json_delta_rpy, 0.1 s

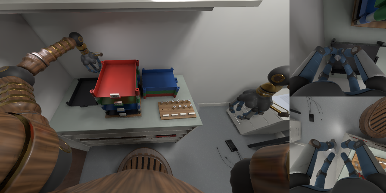R 438 -561 213, -9 -10 -99, 35 93 -12, 38, tips 0 -29 179, 28 0 179, 0 29 179, -29 0 179. L 796 516 179, 7 -9 -99, -55 -83 4, 13, tips 0 16 177, 17 0 178, 0 -16 178, -16 0 177. Base. Head 5 54. Camera 109 7 763, 59 5 -81, 9 -100 0

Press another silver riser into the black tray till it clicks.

{"right": {"grip": 0.20}, "left": {"position": {"x": 7.8, "y": -1.2, "z": -19.1}, "rotation": {"roll": 1.0, "pitch": 1.1, "yaw": -1.0}, "grip": 0.00}}
